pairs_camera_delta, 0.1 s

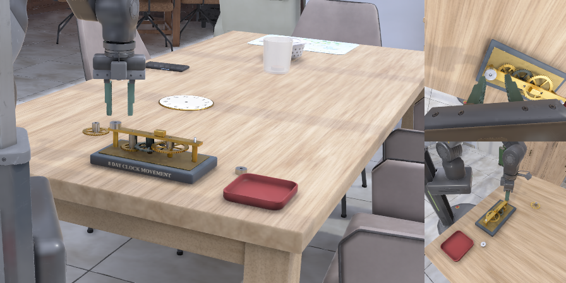R -204 -70 1560, -3 95 31, 100 1 9, 35. Base. Camera 1301, 4 -95 -31

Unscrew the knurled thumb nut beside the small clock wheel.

position x=-9 y=+5 z=+3 rotation rx=-0.1 ry=+5.9 rz=+1.8 | base forward=+0 left=+0 turn_left=+0.0
